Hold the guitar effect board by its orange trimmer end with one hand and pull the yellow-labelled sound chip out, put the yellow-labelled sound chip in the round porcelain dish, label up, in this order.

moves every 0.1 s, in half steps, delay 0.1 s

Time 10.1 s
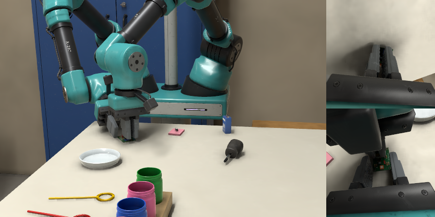C515 R472591530539542418409500458034 L475591524500600500410500457009

L500482500
L500478500
L500476500
L500480500
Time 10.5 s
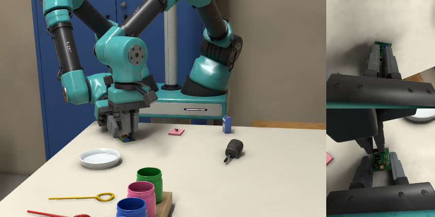C515 R472591530539542418409500457034 L475588524500600500410500457009

L500486500
hold
L500498500
hold
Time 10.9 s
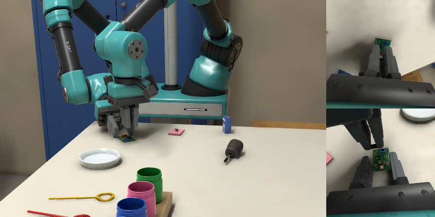C515 R472591530539542418409500458034 L475584524500600500410500457009

hold
R500500500502500501516 L488496474494510498500
R500498500 L477490447487520495500
R496492505 L464492420481526495500
R494482511 L456494400478532496500
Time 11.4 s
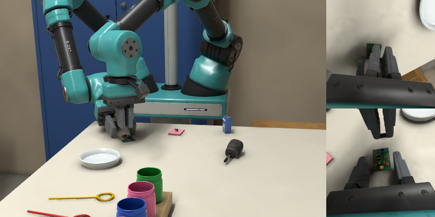C515 R472590530538542418409500458049 L472583516502600494406500466009

R488476521 L457504398479530494500
R483474530 L460510408481524495500
R472472536 L465516423484520496500
R460476545 L475520442490514498500
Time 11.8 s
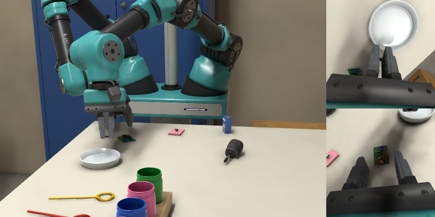C515 R469585535538542418409500458050 L462584496502598480401500486009

R455482545 L484520462494508498500
R463490531 L492512482
R477496517 L498502495498500499500
hold
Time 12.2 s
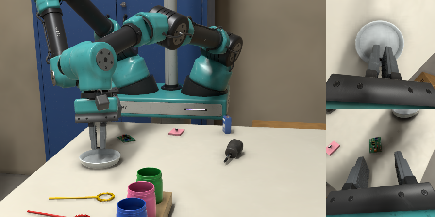C515 R461582542538542418409500458050 L460587490502597477400500491009

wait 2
L500500500
L500502500
L503506499
L503510499
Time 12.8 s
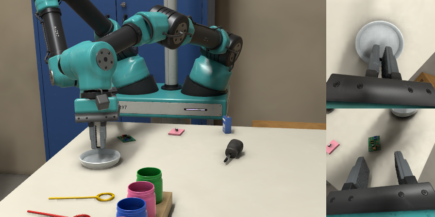C515 R460582543538542418409500458050 L460587490502597476400500491009

L502512501
L502510501
L503510499
L502512501
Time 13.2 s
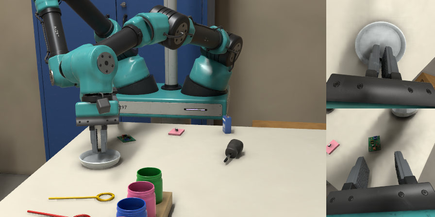C515 R460582543538542418409500458050 L460589489502597476400500491009

L500512500
L500508500
L500506500
hold
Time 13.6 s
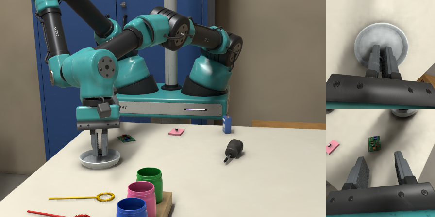C515 R460582543538542418409500458050 L460592489502597476400500491009

L500502500
L500500500
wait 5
L500500500500500500510
L500500500500500500508
hold
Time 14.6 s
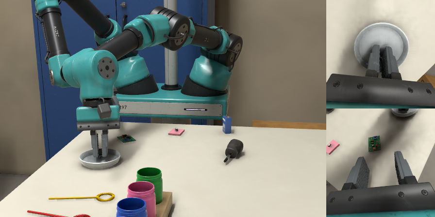C515 R460582543538542418409500458050 L460592489502597476400500491010

hold
L500498500
L500494500
L500484500
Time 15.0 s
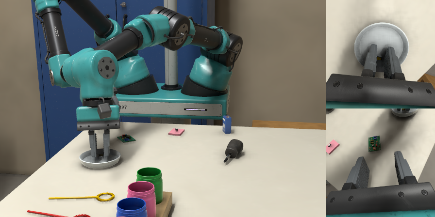C515 R460582543538542418409500458050 L460592490502597476400500491017

L500466500
L501450503500500500531
L502436505
L504434508
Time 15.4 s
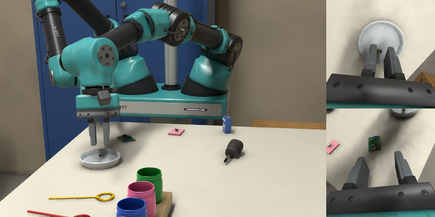C515 R460582543538542418409500458050 L461583490502597476400500491022

L505442508
L505456508
L502478505
hold
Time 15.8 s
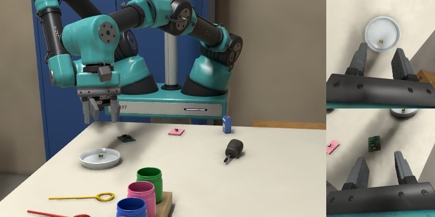C515 R460582543539542418409500457050 L461572492502597476400500491048

hold
hold
hold
hold
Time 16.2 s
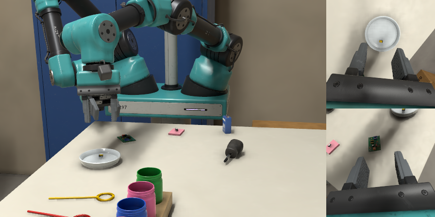C515 R460582543538542418409500458050 L461572492502597476400500491048

hold
hold
hold
hold
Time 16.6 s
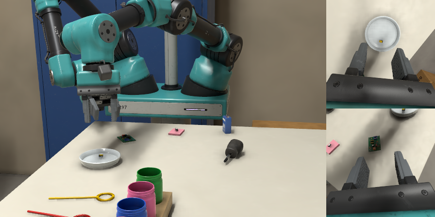C515 R460582543538542418409500458050 L461572492502597476400500491048

done
